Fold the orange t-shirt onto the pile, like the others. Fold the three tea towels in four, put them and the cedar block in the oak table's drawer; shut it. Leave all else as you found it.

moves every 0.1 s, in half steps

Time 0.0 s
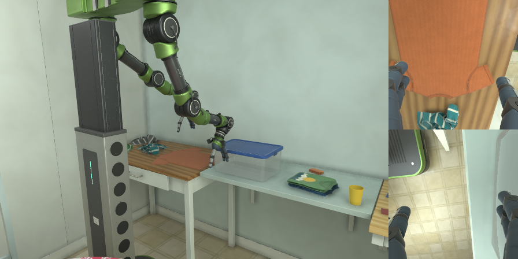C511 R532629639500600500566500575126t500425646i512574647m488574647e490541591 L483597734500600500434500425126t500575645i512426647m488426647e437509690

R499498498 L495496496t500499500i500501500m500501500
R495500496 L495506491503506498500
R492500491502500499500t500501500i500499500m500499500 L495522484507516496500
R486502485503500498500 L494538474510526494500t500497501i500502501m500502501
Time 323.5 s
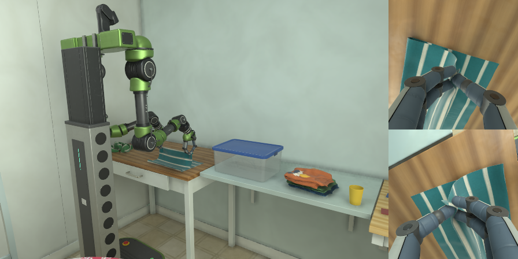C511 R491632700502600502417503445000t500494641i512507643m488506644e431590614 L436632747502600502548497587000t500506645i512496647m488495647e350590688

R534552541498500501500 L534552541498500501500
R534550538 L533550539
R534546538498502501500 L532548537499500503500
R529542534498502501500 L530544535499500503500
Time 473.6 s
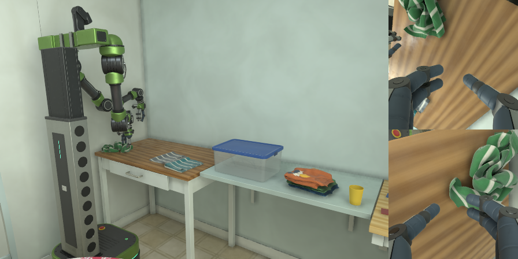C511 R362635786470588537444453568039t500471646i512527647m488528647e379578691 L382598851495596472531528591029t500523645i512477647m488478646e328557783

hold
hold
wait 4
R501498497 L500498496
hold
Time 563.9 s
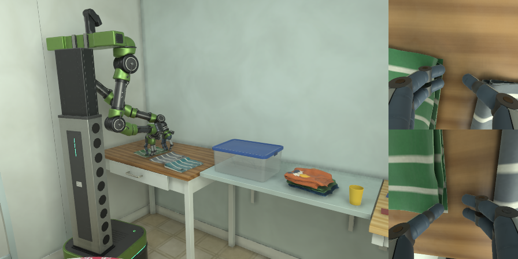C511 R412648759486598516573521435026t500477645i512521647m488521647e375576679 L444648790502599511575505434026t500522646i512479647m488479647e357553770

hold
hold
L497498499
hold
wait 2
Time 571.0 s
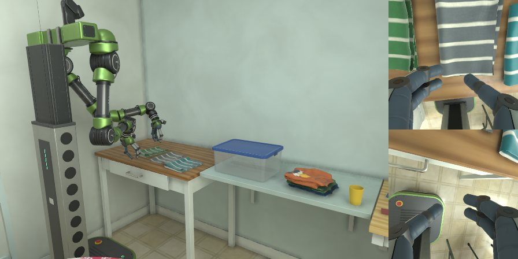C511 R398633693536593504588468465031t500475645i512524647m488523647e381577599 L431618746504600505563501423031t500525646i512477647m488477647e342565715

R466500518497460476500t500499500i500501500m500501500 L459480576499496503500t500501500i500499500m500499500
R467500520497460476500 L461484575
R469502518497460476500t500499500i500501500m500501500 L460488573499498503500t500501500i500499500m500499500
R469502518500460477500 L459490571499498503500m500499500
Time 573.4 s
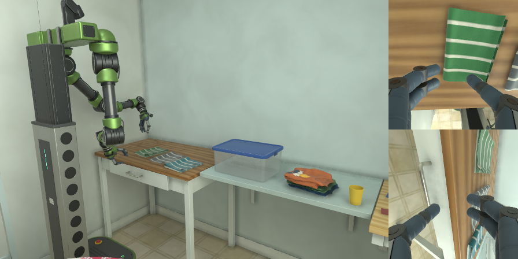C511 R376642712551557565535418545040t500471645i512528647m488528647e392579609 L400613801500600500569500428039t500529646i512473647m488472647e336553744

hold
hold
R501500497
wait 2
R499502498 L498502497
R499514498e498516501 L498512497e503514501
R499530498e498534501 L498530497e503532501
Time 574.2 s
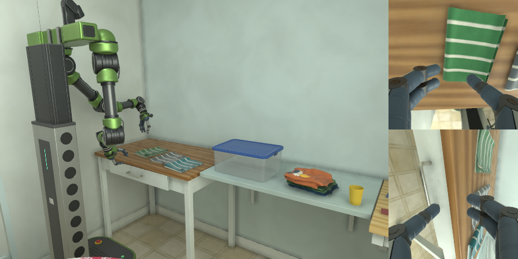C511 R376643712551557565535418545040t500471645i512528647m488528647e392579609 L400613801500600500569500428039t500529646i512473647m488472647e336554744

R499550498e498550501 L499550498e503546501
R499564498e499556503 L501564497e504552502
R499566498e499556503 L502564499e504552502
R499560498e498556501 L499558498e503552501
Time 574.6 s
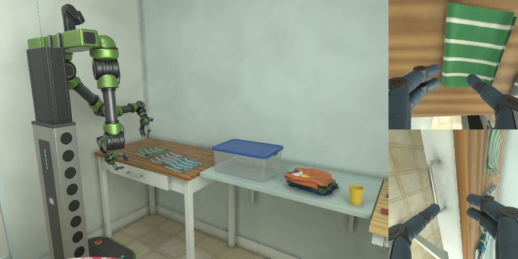C511 R376652712551557564535418545040t500471645i512528647m488528647e392587609 L400623801500600500569500428039t500529646i512473647m488472647e336562744

R499554498e498554501 L499554498e501552502
R499552498e498554501 L499552498e501552502
R499554498e498554501 L499554498e501552502
R500552500e500554500 L499550498e501552502
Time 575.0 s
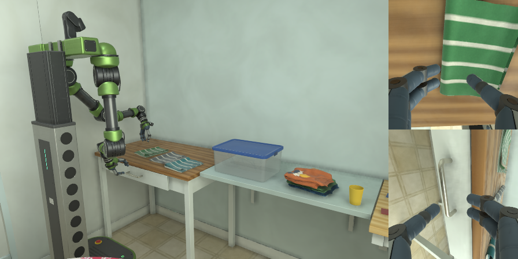C511 R376661712551557564535418545040t500471645i512528647m488528647e392596609 L400632801500600500569500428039t500529646i512473647m488472647e336571744

R500542500e499554498 L499542498e501552502
R500526500e501542497 Le501540502
hold
hold
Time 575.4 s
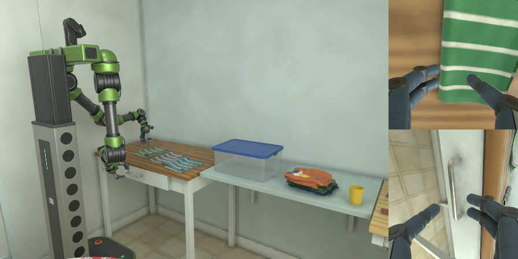C511 R376667713551557565535418545040t500471645i512528647m488528647e392603609 L400637801500600500569500428039t500529646i512473647m488472647e336579744

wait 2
R499500498
L499500498
R504506502t500501500i500498500m500498500
R516520516502500499500t500509498i500492498m500492498
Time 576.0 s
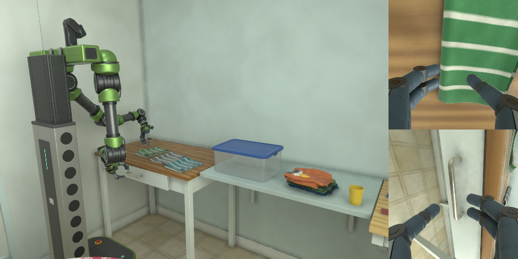C511 R376667712551557564535418545040t500471645i512528647m488528647e392604609 L400637801500600500569500428039t500529646i512473647m488472647e336579744

R529534529503500498500t500505500i500494500m500494500
R534538538t500504500i500495500
R532536537t500504499i500496499m500496499
R527530533t500500501i500499500m500499500
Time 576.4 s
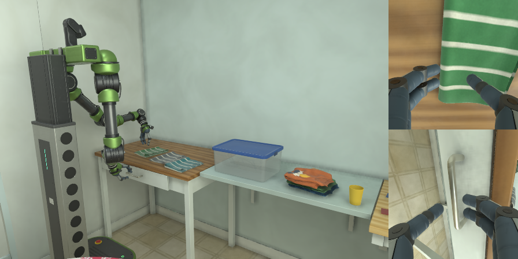C511 R381673718551556565535417544027t500477645i512522646m488522647e389604612 L400638801500600500569500428039t500529646i512473647m488472647e336579744

R522526529t500504499i500496499m500496499
R519522524t500499501i500500501m500500501
R516516519t500504499i500497500m500497500
R513512513t500500501i500500501m500500501
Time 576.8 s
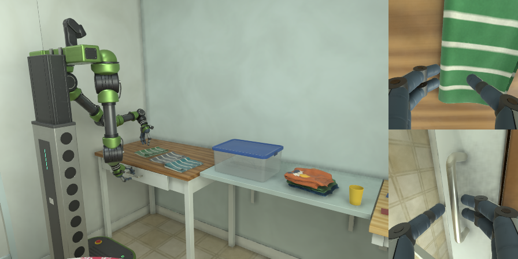C511 R384677723551556565535417544023t500479645i512520646m488520647e387605616 L400638801500600500569500428039t500529646i512473647m488472647e336579744

R510510508t500506498i500495498m500495498
Rt500499501i500500501m500501500
Rm500501500
Ri500502501m500502501
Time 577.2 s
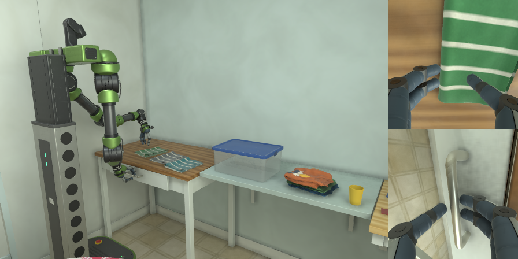C511 R386678724551556565535417544020t500481645i512518647m488518646e387605617 L400638801500600500569500428039t500529646i512473647m488472647e336579744

hold
hold
R500500500t500505500i500494500m500495500
R501500502i500495500
Rt500506500i500494500m500495500
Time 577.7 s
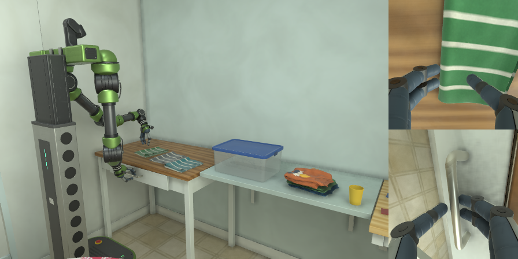C511 R386678724551556565535417544014t500484646i512515647m488515647e387605617 L400638801500600500569500428039t500529646i512473647m488472647e336579744

Rt500505500i500494500m500495500
Rt500505500i500494500m500495500
Rt500505500i500494500m500495500
Rt500506500i500494500m500495500
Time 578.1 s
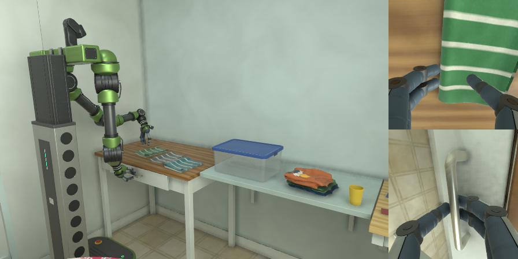C511 R386678724551556565535417544003t500489646i512509647m488510647e387605617 L400638801500600500569500428039t500529646i512473647m488472647e336579744

Rt500506500i500495500m500495500
Rm500495500
Rt500505498i500495498m500496499
Rt500516491i500486493m500488494
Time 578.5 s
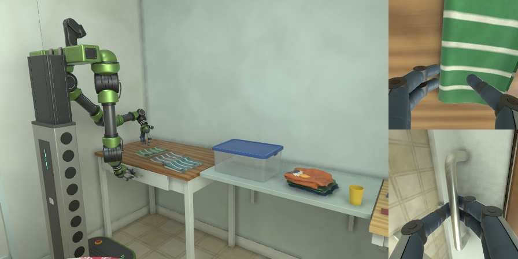C511 R386678724551556565535417544000t500495645i512505647m488506647e387605617 L400638801500600500569500428039t500529646i512473647m488472647e336579744

Rt500527481i500476486m500478487
R497498495t500533473i500470480m500472481
R492496491t500531475i500472481m500474483
R488494484500500500500t500530477i500473482m500475484
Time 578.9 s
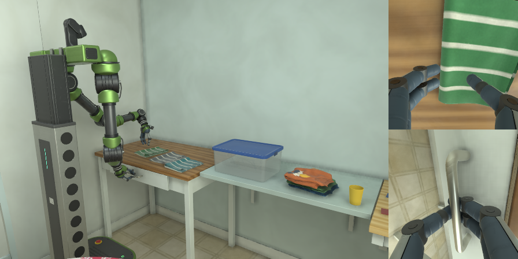C511 R386679725551556565535417544000t500499642i512501645m488502644e386605617 L400638802500600500569499428039t500529646i512473647m488472647e336579744

R483494480498500501500t500528478
R480494475
R480492475498500501500
hold
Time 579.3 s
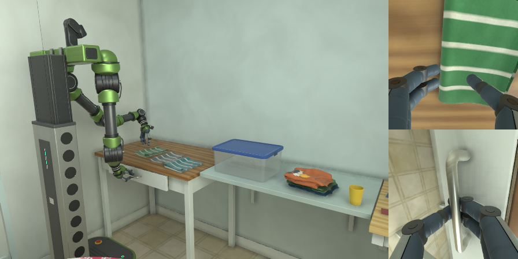C511 R384679722551557564535418545000t500500642i512501645m488502644e387605616 L400638801500600500569500428039t500529646i512473647m488472647e336579744

R489494486
hold
hold
R488496484497500502500
R482498478495500503500
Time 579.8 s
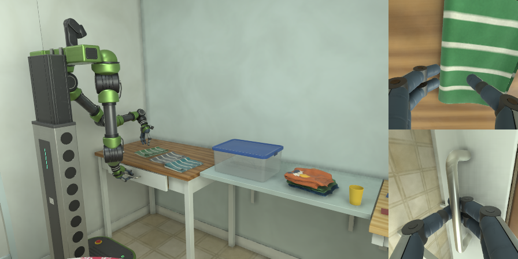C511 R383679721551558564536419545000t500500641i512501645m488502644e387605616 L400638801500600500569500428039t500529646i512473647m488472647e336579744

R474498464491500505500
R466498455491500508500t500528479
R459496447489500509500
R455496441489500509500
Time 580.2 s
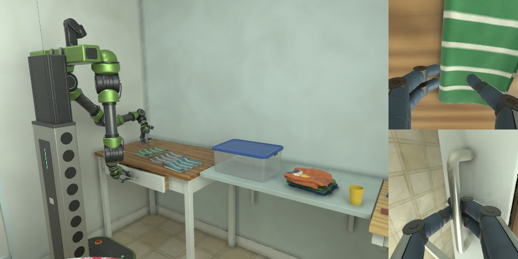C511 R379680716548563560539423550000t500501641i512501645m488502644e388604614 L400638801500600500569500428039t500529646i512473647m488472647e336579744

R450496436487500510500
R448496433487500510500
R447496431486500511500t500526480
R447496431486498511500t500526479i500474483
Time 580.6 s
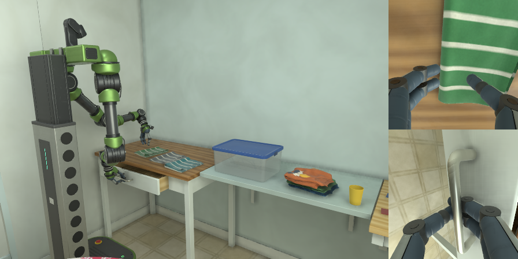C511 R371680706545570556544429555000t500502641i512501645m488502644e391604611 L400638801500600500569500428039t500529646i512473647m488472647e336579744

R447494431486498511500
R447494431484500512500
R447494431486500511500
R449496435486500511500
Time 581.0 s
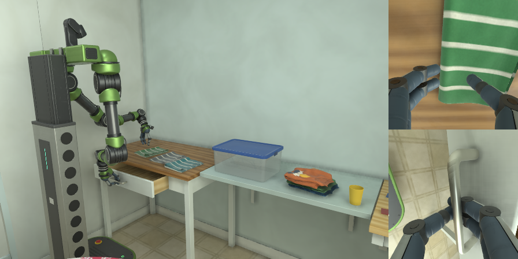C511 R364680696540577549548437561000t500502641i512501644m488502644e394603609 L400638801500600500569500428039t500529646i512473647m488472647e336579744

R451496438487500510500
R457494444487500510500
R460494449489500509500
R464494456491500508500
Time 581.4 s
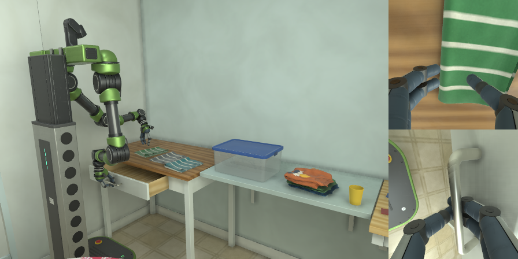C511 R357680688535582544551443565000t500503640i512500644m488502644e396603608 L400638801500600500569500428039t500529646i512473647m488472647e336579744

R474494469
hold
R490494487
hold
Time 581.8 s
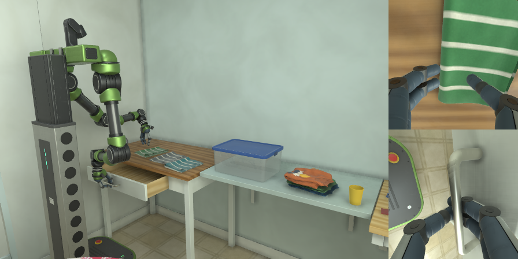C511 R356680686534584542552446566000t500503640i512500644m488501644e397603608 L400638801500600500569500428039t500529646i512473647m488472647e336579744

hold
hold
R487494482498500501500
R478494471495500503500
R468494458492498507500
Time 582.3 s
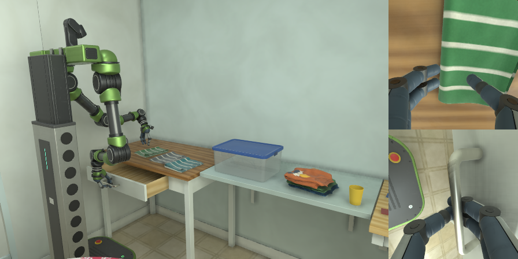C511 R355680685534584542552446566000t500503640i512500644m488501644e397603608 L400638801500600500569500428039t500529646i512473647m488472647e336579744

R462494453491498508500
R460494449491500508500
R460494449491500508500
R462494453492500507500
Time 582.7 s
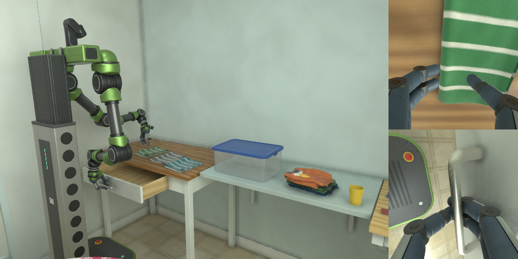C511 R349680678530588537555452569000t500503640i512500644m488502644e399603608 L400638801500600500569500428039t500529646i512473647m488472647e336579744

R464494456492500507500
R469494460492500507500
R472494465
R480494475
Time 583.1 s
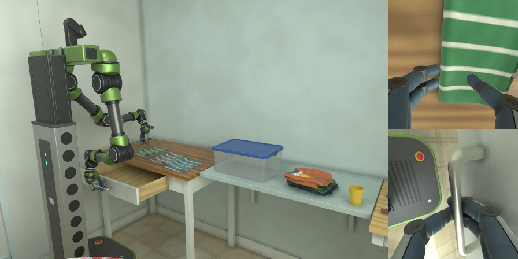C511 R345680672527590533556457571000t500503640i512500644m488501644e401602608 L400638801500600500569500428039t500529646i512473647m488472647e336579744

R487494482498500501500
R492494491
hold
hold
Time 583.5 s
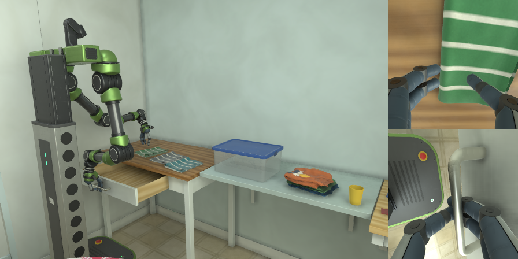C511 R344681671526591532557458571000t500503640i512500644m488501644e401602609 L400638801500600500569500428039t500529646i512473647m488472647e336579744

R490494487498498501500
R484494481
R480494475497498502500
R480494475498500504500
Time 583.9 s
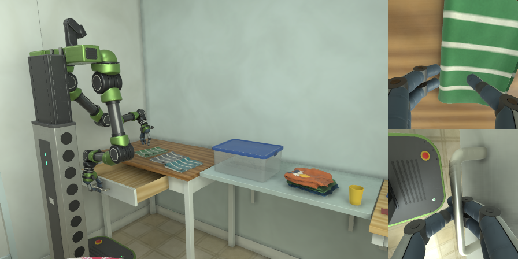C511 R342681669525592531557460572000t500503640i512500644m488501644e401602609 L400638801500600500569500428039t500529646i512473647m488472647e336579744

R483494480498500504500
hold
hold
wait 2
R490494487500500500500
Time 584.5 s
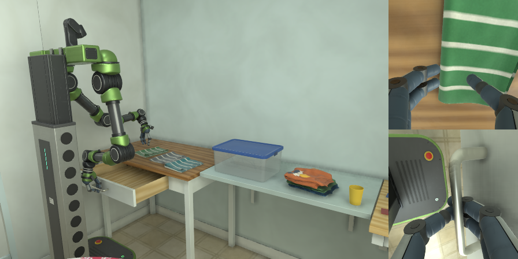C511 R341681668524592530557462572000t500503640i512500644m488501644e402602609 L400638801500600500569500428039t500529646i512473647m488472647e336579744

R485494483498500501500
R482494478497500502500
R482494478
R484494481
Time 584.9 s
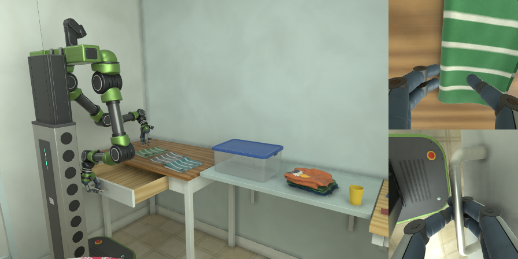C511 R340681666523593529558463573000t500504640i512500644m488501644e402602609 L400638801500600500569500428039t500529646i512473647m488472647e336579744

R489494486498500501500
R492494491
hold
hold
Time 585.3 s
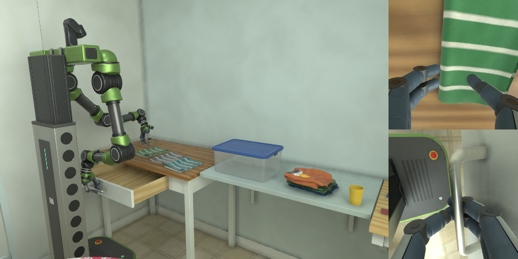C511 R339681665523593528558464573000t500504640i512500644m488501644e402602610 L400638801500600500569500428039t500529646i512473647m488472647e336579744

R495496496t500519486i500480488m500481489 L499498498
R497496495t500507496i500493497m500493497 L500498500t500501500i500499500m500499500
R496498493t500499500i500501500m500501500 L501498502
R495496491t500498500i500502500m500502500 L501498502
R495490491t500497499i500502499m500502499 L500498504
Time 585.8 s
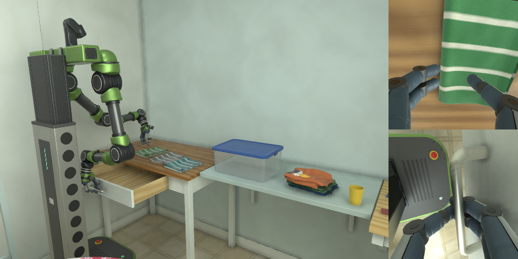C511 R339681665522593528558464573000t500502641i512504646m488505645e402602610 L400638802500600500569500428041t500530646i512472647m488472647e337578745

R494482490t500496500i500502499m500502499 L500500504
R490466487t500485503i500513500m500511500 L500500504499500498500
R485448483t500489504i500508500m500506500 L501500502
R486426485496500505500t500483504i500512499m500511500 L500500500
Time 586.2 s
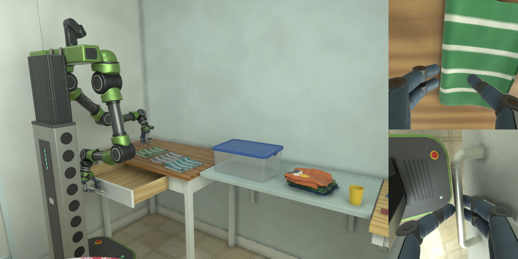C511 R338677663523593528558464573010t500491642i512519648m488519647e403602610 L400638803501600499569499428041t500530646i512472647m488472647e337577746

R491410489489500509500t500490503 L500502500i500499500m500499500
R503400498481504516500t500489502i500506499m500506499 L500502500
R517400513478508518500t500492501i500503500m500503500 L501504502
R548410537486516511500m500501500 L501504502
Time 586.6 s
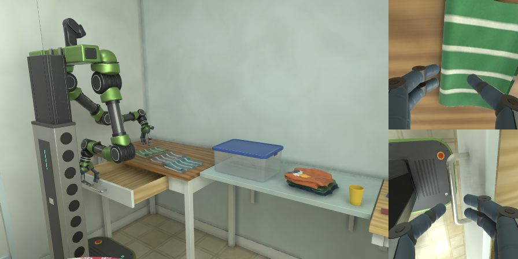C511 R338662663516597519562475575028t500479645i512524646m488524646e403602606 L401639803501600499569499428042t500530646i512471647m488471647e337576746

R576424557498524501500t500495500m500500501 L499504503497500499500t500501500
R596440566505530492500 L499504503
R604450564508532490500i500501501m500501500 L499504503
R602466558507534491500t500499500 L500504500
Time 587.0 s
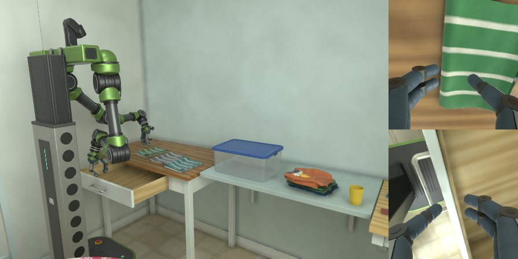C511 R351651672518597516572476565033t500474645i512524646m488524647e398601601 L401640804501600498569498428042t500530646i512471647m488471647e338575748

R600478550506534494500t500499500 L500504500i500499500m500499500
R595490546505532497500m500501500 L500506500
R592494545505530501500t500499500i500501500m500501500 L500506500
R592494545508528505500t500499500m500501500 L500506500499500498500
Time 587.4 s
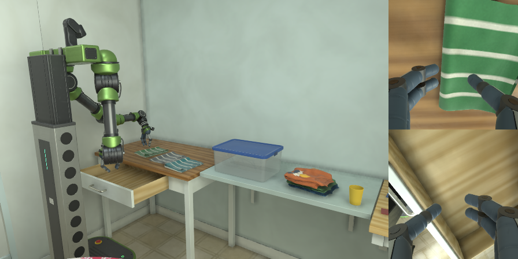C511 R367648681522596515582474550035t500473645i512525647m488525646e391601598 L401641804501600498569497428043t500530646i512470647m488470647e338574748

R594492544510528506500t500499500m500502500 L500506500t500501500
R596490543513526506500m500501500 L498506501
R600488543513526506500t500499500i500501500m500501500 L498508501
R604486541515524505500m500501500 L500506500
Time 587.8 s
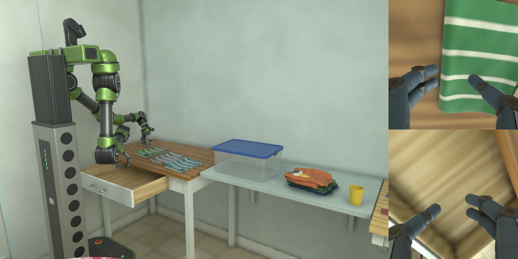C511 R383646688520597517590475536037t500472645i512526647m488526647e384602599 L401642804502600497569497428044t500531646i512470647m488470647e338574749

R607484539516524504500t500499500i500501500 L500506500i500499500m500499500
R612484531518524503500t500499500 L499508498499502498500
R616482526520524502500t500499500i500501500m500501500 L499508498
R621478519520526502500t500499500 L499508498
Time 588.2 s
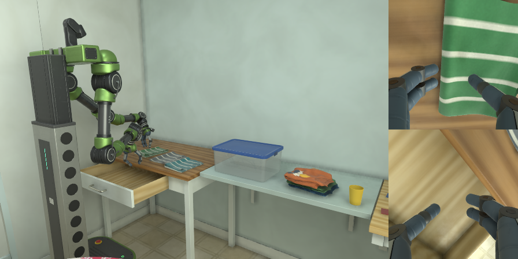C511 R401644694519595524595476521039t500471645i512527647m488527647e378603605 L401644805503600497569496427045t500531646i512470647m488469647e339573749

R622476513519526500500t500499500i500502500m500501500 L499508498
R626476504518530499500m500501500 L499510498
R628476496517530497500t500499500m500501500 L499512498
R629476486514534496500m500501500 L499516498
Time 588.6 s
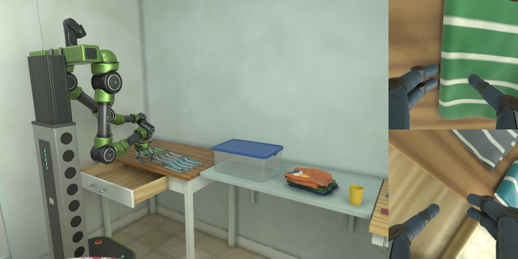C511 R422640696523592530597475503041t500471645i512529647m488528647e376604611 L401646805503600497568496427045t500531646i512469647m488469647e339572750

R629476479512536497500t500499500m500501500 L498518497
R631482473511538498500t500499500m500501500 L498518497
R633490469509538499500t500499500i500501500m500501500 L499516498
R641500467507538500500t500499500m500501500 L499514498
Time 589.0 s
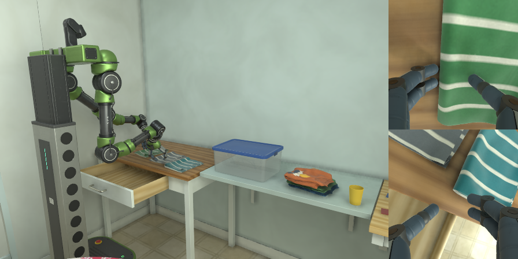C511 R444637692530590531595475481042t500470645i512529647m488529647e379605619 L401649805503600497568496427045t500531646i512469647m488469647e340571751

R646508464504538502500t500499500m500501500 L499512498
R650514459505538504500i500501500m500501500 L498510497
R654516454503538505500t500499500i500501500m500501500 L499508498
R656514446506538506500m500501500 L499506498
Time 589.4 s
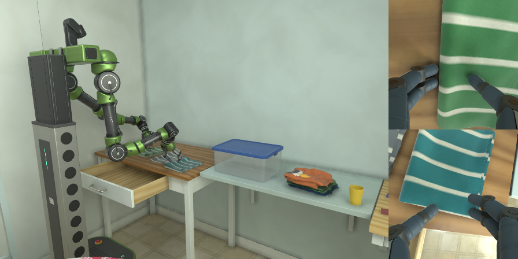C511 R468639686533590527590479461044t500469645i512530647m488530647e390605626 L401651805503600497568496427045t500531646i512470647m488469647e340569752

R650510443505536504500 L496506498t500501500
R607506457504526502500 Li500499500
R558502477 L496506498
hold
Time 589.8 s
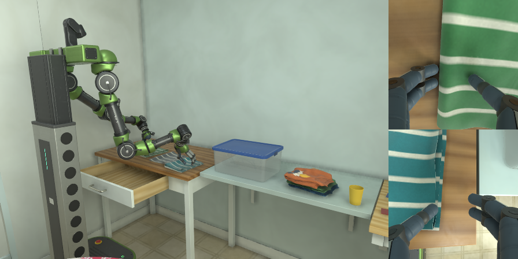C511 R488641678535591524583482447045t500468645i512530647m488531647e403603629 L401651805503600497569496427045t500532646i512470647m488470647e340569752

Lt500501500i500499500
hold
L498506497m500499500
hold
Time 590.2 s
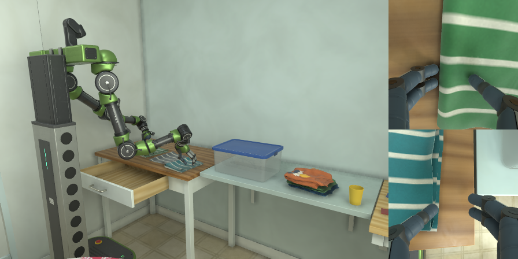C511 R489641678536590524582482446045t500468645i512530647m488531647e403603629 L401651805503600497568496427045t500532645i512470646m488470646e341569752

hold
hold
R498498501
R497498502 Li500498501m500499501
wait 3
L498506497i500499500
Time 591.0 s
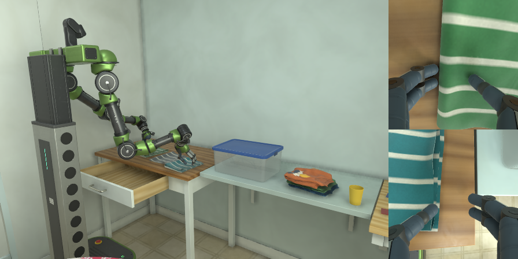C511 R489640678536590524582482446045t500468645i512530647m488531647e403603629 L401651805503600497569496427045t500532645i512470646m488469646e341569752

L500506496499500498500t500495499i500504500m500504500
Lt500486497i500510498m500511498
L500506493t500484495i500513497m500513497
Lt500479493i500517496m500518496
L500502493499500498500t500479492i500518495m500518495
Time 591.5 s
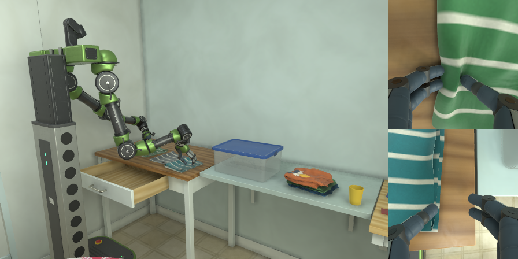C511 R489641679536590523582482446045t500468645i512530647m488531647e403603629 L402652804503600497569496427019t500516641i512481644m488480644e341569752

L500500493t500483494i500516496m500516496
L500498493498500497500t500491498
Lt500497501i500506499m500506499
L500500496t500500502i500504500m500503500
